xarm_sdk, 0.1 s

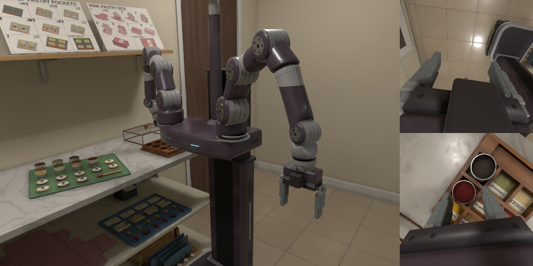R -125 -440 77, -32 28 -91, 64 77 1, 55. L 172 527 98, 0 0 -100, 0 -100 0, 94. Base. Camera 885 858 542, -67 -69 -27, -71 71 -4
right.set_servo_cartesian([-125.0, -439.5, 76.8, 179.6, -25.1, 140.3])
right.set_gripper_position(498)
left.set_servo_cartesian([171.7, 527.3, 97.7, 180.0, 0.0, 0.0])
left.set_gripper_position(850)
base.move(0.0, 0.0, 0.0)

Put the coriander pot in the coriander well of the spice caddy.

right.set_servo_cartesian([-80.4, -444.8, 83.4, 179.6, -25.0, 149.4])
left.set_servo_cartesian([171.8, 527.5, 97.4, 180.0, 0.1, 0.0])
